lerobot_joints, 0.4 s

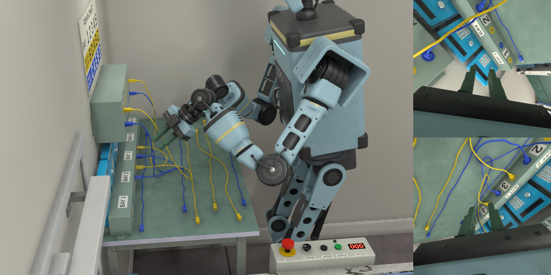R joints 24 -5 -34 116 -20 -99 68, 452 -68 157, 62 -6 -78, 54 76 37, 26. L joints 42 25 -27 116 14 -92 75, 541 215 240, 73 1 -69, -46 76 -47, 26. Torso joints 511. Base. Camera 489 1644 982, -6 -89 -46, -100 8 -2
{"right_j1.pos": 24.2, "right_j2.pos": -4.9, "right_j3.pos": -33.6, "right_j4.pos": 115.6, "right_j5.pos": -20.0, "right_j6.pos": -99.3, "right_j7.pos": 67.8, "right_grip.pos": 23, "left_j1.pos": 41.6, "left_j2.pos": 24.5, "left_j3.pos": -27.3, "left_j4.pos": 116.4, "left_j5.pos": 13.6, "left_j6.pos": -92.5, "left_j7.pos": 74.6, "left_grip.pos": 23, "t1.pos": 511.0, "forward.pos": 0.0, "left.pos": 0.0, "turn_left.pos": 0.0}

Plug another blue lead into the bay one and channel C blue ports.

{"right_j1.pos": 23.4, "right_j2.pos": -1.1, "right_j3.pos": -22.1, "right_j4.pos": 118.9, "right_j5.pos": -22.3, "right_j6.pos": -106.0, "right_j7.pos": 72.6, "right_grip.pos": 23, "left_j1.pos": 38.2, "left_j2.pos": 20.0, "left_j3.pos": -29.4, "left_j4.pos": 107.2, "left_j5.pos": -2.2, "left_j6.pos": -96.9, "left_j7.pos": 88.3, "left_grip.pos": 23, "t1.pos": 510.9, "forward.pos": -0.1, "left.pos": 0.0, "turn_left.pos": 0.0}
